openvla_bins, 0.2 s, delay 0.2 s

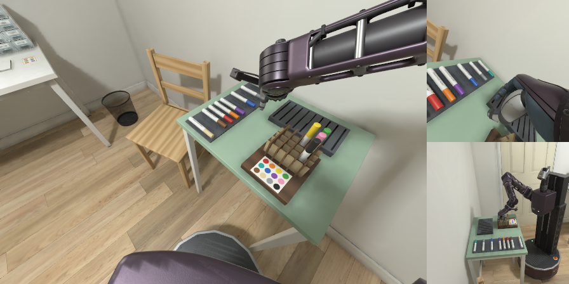R 150 -114 447, 1 47 88, 53 -75 40, 11, tips 13 23 104, 13 56 105, 6 37 62, -9 34 56, -18 33 50. Base. Camera 408, 0 -61 -79

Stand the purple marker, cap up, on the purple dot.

117 122 160 145 107 162 35 128 128 128 128 128 128 128 128 128 128 128 128 128 128 128 128 128 128
